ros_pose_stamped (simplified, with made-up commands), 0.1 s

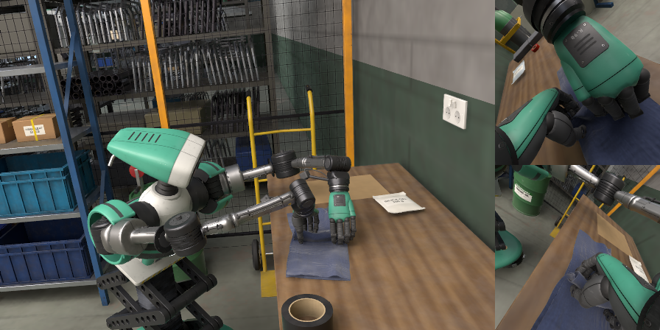R 558 152 16, -1 1 -100, -52 85 1, 10, tips 16 39 122, 21 63 125, 4 65 125, -13 63 123, -28 61 109. L 645 210 17, -7 10 -99, -52 85 12, 23, tips 15 -28 124, 21 -66 124, 4 -67 124, -12 -67 122, -28 -68 110. Camera 1200 -800 642, -62 72 -31, 77 63 -10
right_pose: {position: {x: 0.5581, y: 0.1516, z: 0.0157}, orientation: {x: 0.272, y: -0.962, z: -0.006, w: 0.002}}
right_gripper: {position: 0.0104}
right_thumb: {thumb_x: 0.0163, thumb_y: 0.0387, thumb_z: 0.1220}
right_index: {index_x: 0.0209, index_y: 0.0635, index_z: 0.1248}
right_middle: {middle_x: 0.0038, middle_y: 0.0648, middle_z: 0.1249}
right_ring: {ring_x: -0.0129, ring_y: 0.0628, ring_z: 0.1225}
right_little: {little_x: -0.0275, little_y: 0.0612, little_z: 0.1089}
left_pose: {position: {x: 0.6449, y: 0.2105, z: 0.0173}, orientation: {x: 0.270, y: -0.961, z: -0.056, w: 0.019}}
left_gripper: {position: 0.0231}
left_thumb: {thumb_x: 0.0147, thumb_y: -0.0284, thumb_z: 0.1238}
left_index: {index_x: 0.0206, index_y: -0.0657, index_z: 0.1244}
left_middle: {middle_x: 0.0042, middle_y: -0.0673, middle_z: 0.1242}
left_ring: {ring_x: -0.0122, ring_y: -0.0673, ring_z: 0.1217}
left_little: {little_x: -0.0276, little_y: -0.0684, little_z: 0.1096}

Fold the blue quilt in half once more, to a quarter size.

right_pose: {position: {x: 0.5613, y: 0.1508, z: 0.0058}, orientation: {x: 0.270, y: -0.963, z: -0.001, w: 0.004}}
right_gripper: {position: 0.0006}
right_thumb: {thumb_x: 0.0178, thumb_y: 0.0551, thumb_z: 0.1155}
right_index: {index_x: 0.0205, index_y: 0.0505, index_z: 0.1208}
right_middle: {middle_x: 0.0043, middle_y: 0.0582, middle_z: 0.1226}
right_ring: {ring_x: -0.0123, ring_y: 0.0574, ring_z: 0.1207}
right_little: {little_x: -0.0275, little_y: 0.0618, little_z: 0.1089}
left_pose: {position: {x: 0.6443, y: 0.2156, z: 0.0115}, orientation: {x: 0.270, y: -0.960, z: -0.067, w: 0.022}}
left_gripper: {position: 0.0346}
left_thumb: {thumb_x: 0.0148, thumb_y: -0.0223, thumb_z: 0.1242}
left_index: {index_x: 0.0207, index_y: -0.0728, index_z: 0.1256}
left_middle: {middle_x: 0.0043, middle_y: -0.0723, middle_z: 0.1255}
left_ring: {ring_x: -0.0122, ring_y: -0.0712, ring_z: 0.1216}
left_little: {little_x: -0.0276, little_y: -0.0735, little_z: 0.1096}
